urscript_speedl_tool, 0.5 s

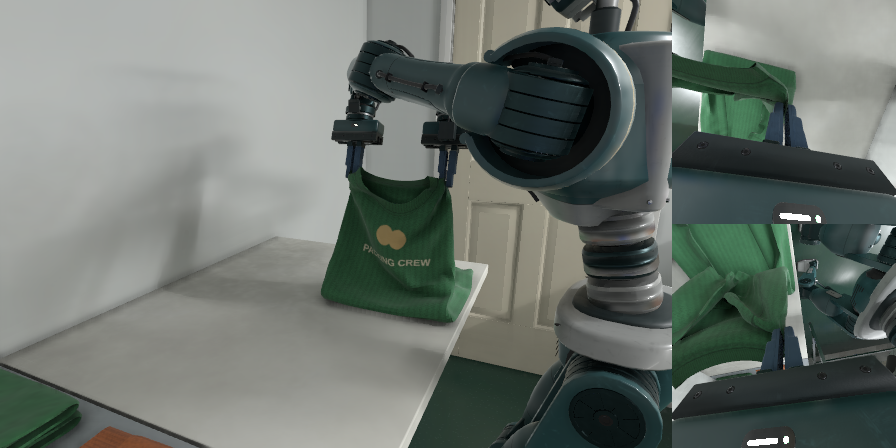R 226 143 920, -12 95 -28, 90 -1 -45, 5. L 37 140 1028, -14 95 -28, -90 0 44, 5. Base. Camera 1226, 0 24 97, 100 1 0

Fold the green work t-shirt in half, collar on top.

speedl(in_tool([-0.011, 0.000, 0.004, 0.00, 0.00, 0.00]), a=5) # right
rq_move(255) # right
speedl(in_tool([0.009, 0.001, 0.004, 0.00, 0.00, 0.00]), a=5) # left
rq_move(239) # left
set_base([0.002, -0.007, 0.000])
